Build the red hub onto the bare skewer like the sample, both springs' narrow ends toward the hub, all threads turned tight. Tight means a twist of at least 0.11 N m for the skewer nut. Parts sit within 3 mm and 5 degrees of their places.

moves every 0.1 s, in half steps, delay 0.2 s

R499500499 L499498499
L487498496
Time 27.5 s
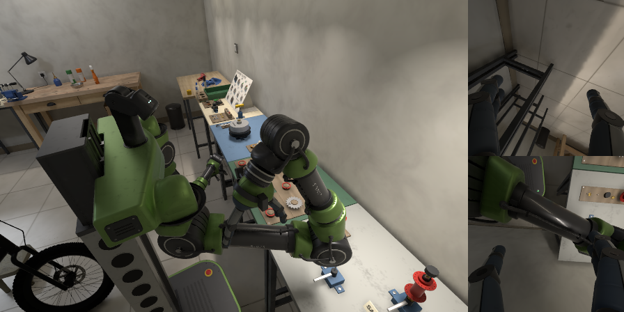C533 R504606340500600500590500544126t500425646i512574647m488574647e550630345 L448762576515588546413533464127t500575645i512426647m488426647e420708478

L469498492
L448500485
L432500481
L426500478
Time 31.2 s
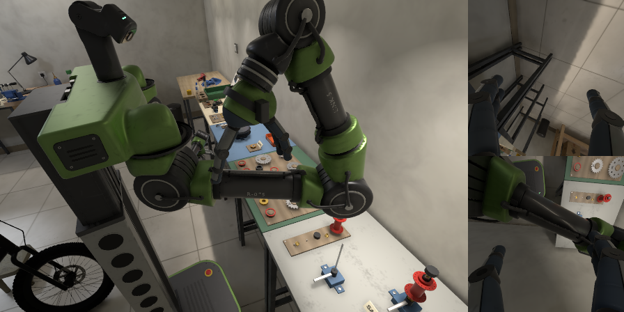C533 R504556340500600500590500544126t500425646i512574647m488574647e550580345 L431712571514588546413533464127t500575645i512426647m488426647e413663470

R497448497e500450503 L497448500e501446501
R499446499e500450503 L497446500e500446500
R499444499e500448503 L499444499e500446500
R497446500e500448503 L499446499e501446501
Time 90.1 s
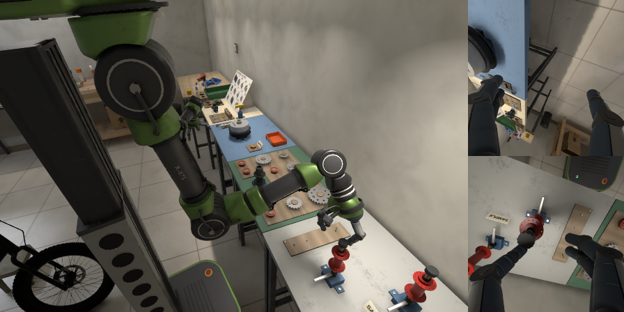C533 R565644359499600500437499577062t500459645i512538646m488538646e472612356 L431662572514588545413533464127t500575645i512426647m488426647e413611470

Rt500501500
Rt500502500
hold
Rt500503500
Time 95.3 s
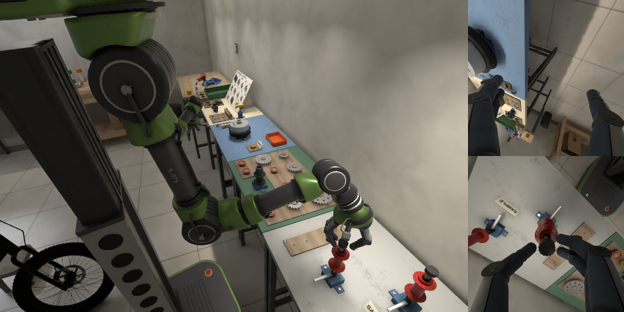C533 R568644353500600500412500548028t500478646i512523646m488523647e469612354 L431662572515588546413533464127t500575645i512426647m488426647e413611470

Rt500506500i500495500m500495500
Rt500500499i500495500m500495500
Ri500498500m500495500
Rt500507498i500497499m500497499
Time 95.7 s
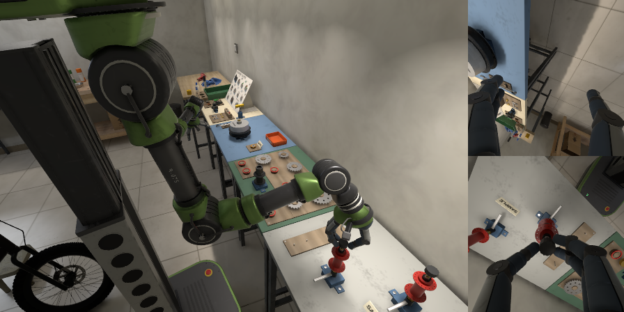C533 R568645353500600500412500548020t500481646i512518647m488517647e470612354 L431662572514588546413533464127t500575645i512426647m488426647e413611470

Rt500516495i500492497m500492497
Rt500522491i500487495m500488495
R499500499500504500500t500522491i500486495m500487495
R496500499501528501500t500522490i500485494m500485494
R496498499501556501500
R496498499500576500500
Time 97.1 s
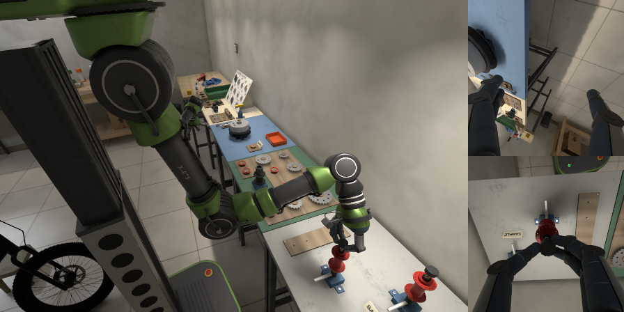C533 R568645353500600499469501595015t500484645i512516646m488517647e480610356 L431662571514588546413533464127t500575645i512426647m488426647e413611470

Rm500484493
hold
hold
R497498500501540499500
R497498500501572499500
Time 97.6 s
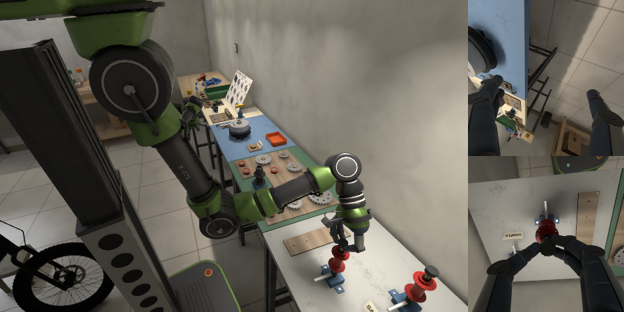C533 R568645353500600499470501595015t500484645i512516646m488517646e480610356 L431662571514588546413533464127t500575645i512426647m488426647e413611470

R497498500500568500500
R500498500
hold
hold
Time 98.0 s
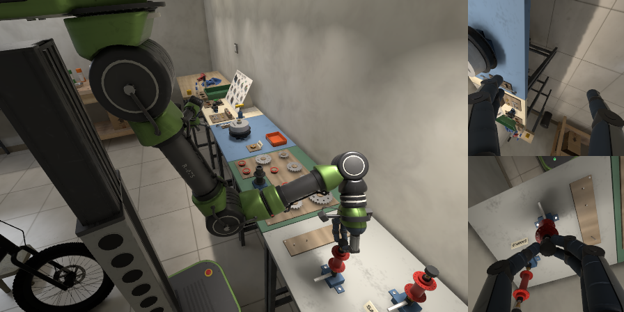C533 R567645353500600500503500600015t500484645i512516646m488517646e485609357 L431662571514588546413533464127t500575645i512426647m488426647e413611470

hold
Rt500516493i500490496m500487495
R500496500501498499500t500505498i500496499m500496499
Rt500499500i500501500m500501500
R500496500500490500500t500498500i500502500m500502500
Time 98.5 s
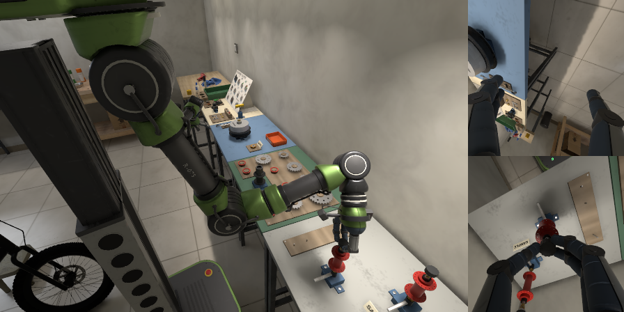C533 R567645353500600500504500600016t500484645i512516646m488517646e485609357 L431662571514588546413533464127t500575645i512426647m488426647e413611470

R500498500500460500500t500497500i500503500m500503500
R500500500500424500500t500497500i500504500m500504500
R499500499500396500500t500493500i500507500m500505500
R499500499500382500500i500505500m500504500
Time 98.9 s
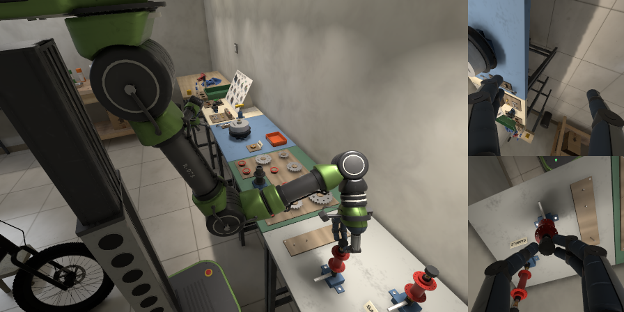C533 R568645353500600500483500599023t500479646i512519646m488520646e482610357 L431662572514588546413533464127t500575645i512426647m488426647e413611470

R499500499500378500500t500496500
R499498499500384497500
R500498497500418497500m500501500
hold
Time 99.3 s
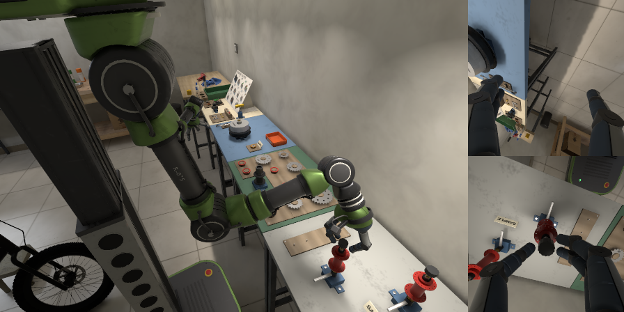C533 R568645353499600500418499558033t500474646i512524646m488524647e472612354 L431662572515588546413533464127t500575645i512426647m488426647e413611470

hold
hold
hold
hold
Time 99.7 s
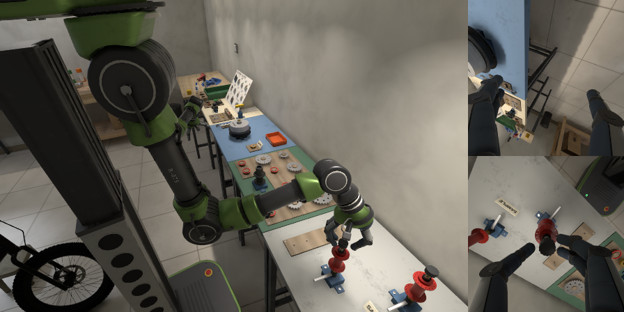C533 R568645353500600500412500548033t500474646i512524646m488524647e470612354 L431662572514588545413533464127t500575645i512426647m488426647e413611470

Rt500505500i500496501m500495500
hold
Rt500505500i500496500m500495500
Rt500505500i500494500m500495500
Rt500505500i500494500m500495500
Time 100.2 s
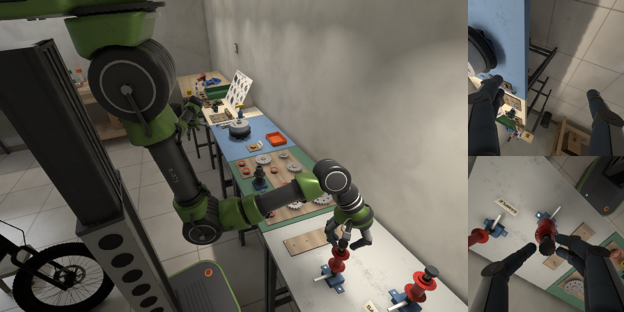C533 R568645353500600500412500548026t500478646i512522647m488521647e470612354 L431662572515588546413533464127t500575645i512426647m488426647e413611470

Rt500505500i500495500m500495500
Rt500501500i500499500m500499500
Rt500509496i500493497m500494497
Rt500516493i500487495m500488495
Rt500522489i500483493m500483493
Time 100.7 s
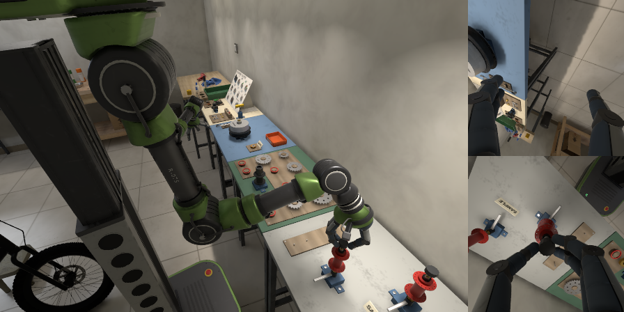C533 R568645353500600500413500548018t500482646i512517647m488518647e470612354 L431662572515588545413533464127t500575645i512426647m488426647e413611470

R499498499500514500500
R497498500500542500500t500520491
R496498499500566500500
R496498499499580499500
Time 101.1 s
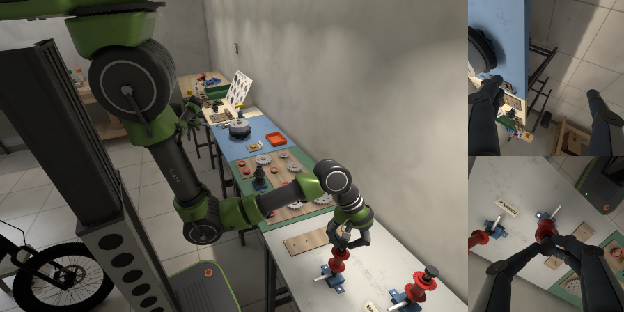C533 R568645353499600500417499556015t500484644i512516646m488516646e471612354 L431662571514588546413533464127t500575645i512426647m488426647e413611470

R496498499499584499500
R497498500500586500500
R497496500500570500500
R499496499500544500500
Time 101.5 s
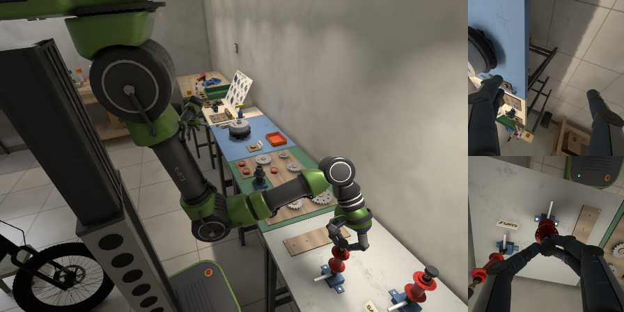C533 R568645353500600500453500588015t500484645i512516646m488517646e477611356 L431662571514588546413533464127t500575645i512426647m488426647e413611470

hold
hold
hold
hold
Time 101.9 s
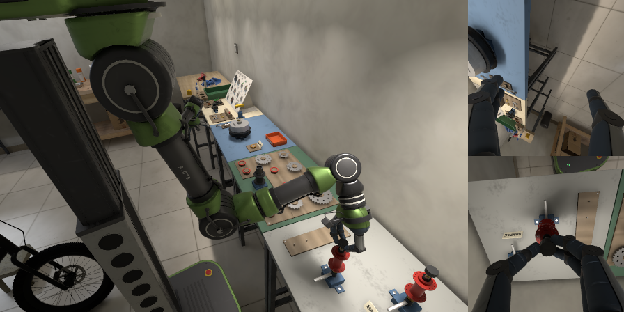C533 R568645353500600500470500595015t500484644i512516646m488517646e480610356 L431662571514588546413533464127t500575645i512426647m488426647e413611470

R497498500500540500500
R497498500500574500500
R497498500500568500500
R500496500500540500500
hold
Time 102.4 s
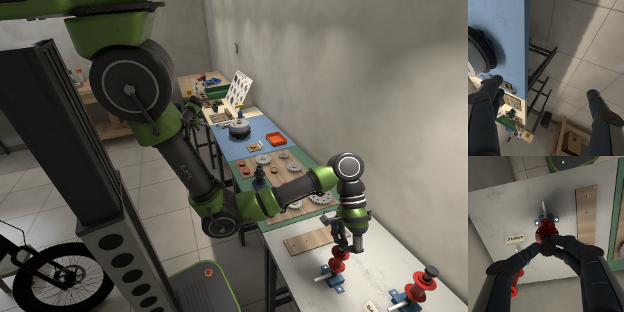C533 R567645353500600500494500600014t500484644i512514646m488517646e484609357 L431662571515588546413533464127t500575645i512426647m488426647e413611470

Rt500519492i500487495m500482493
hold
hold
Rt500510497i500494498m500490497
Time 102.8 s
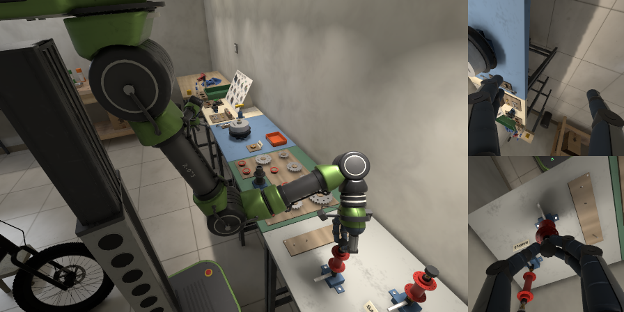C533 R567645353499600500504500600014t500484644i512514646m488518647e485609357 L431662571515588546413533464127t500575645i512426647m488426647e413611470

Rt500500499i500500499m500499500
Rt500499500i500502500m500501500
Rt500498500i500503500m500503500
Rt500497500i500504500m500504500
Rt500492500i500509500m500508500
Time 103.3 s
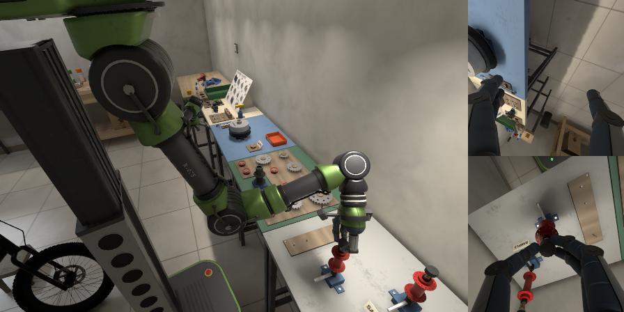C533 R567645353500600500505500600021t500481645i512517646m488520647e485609357 L431662572514588545413533464127t500575645i512426647m488426647e413611470

Rt500488500i500513500m500508500
Rt500491500i500511500
Ri500506500
Ri500501500
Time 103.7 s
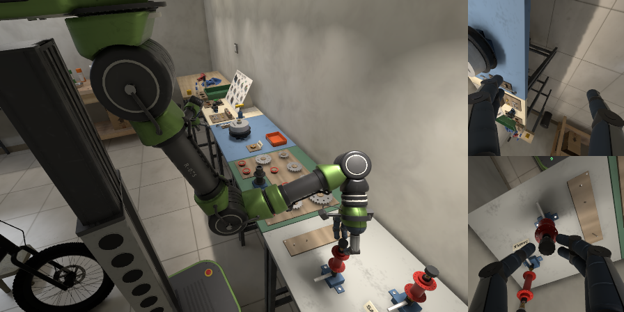C533 R568645353500600500505500600040t500471645i512528646m488527647e485609357 L431662572514588546413533464127t500575645i512426647m488426647e413611470

R499490499
R499472499
R499458499500496500500
R499454499500488500500
